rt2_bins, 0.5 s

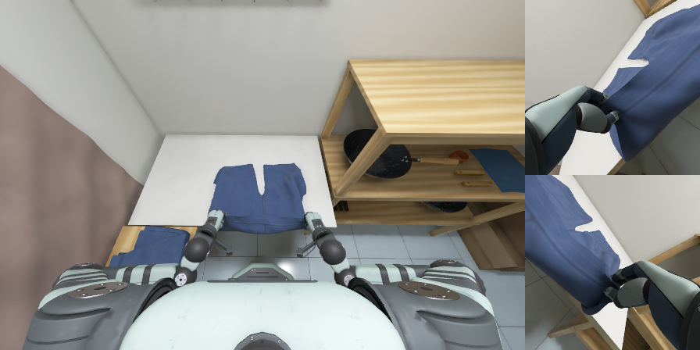R 338 -177 82, 21 1 -98, 97 10 21, 0, tips 15 42 101, 20 53 107, 5 51 106, -10 43 103. L 345 159 89, 23 -3 -97, -97 10 -23, 0, tips 14 -44 99, 20 -51 105, 5 -48 105, -10 -43 102. Base. Head 0 57. Camera 122 0 776, 54 0 -84, 0 -100 0

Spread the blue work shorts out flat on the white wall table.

0 169 130 162 128 132 128 255 128 128 128 128 128 128 128 128 128 128 128 128 168 129 162 129 131 126 255 128 128 128 128 128 128 128 128 128 128 128 128 128 128 128 128 128
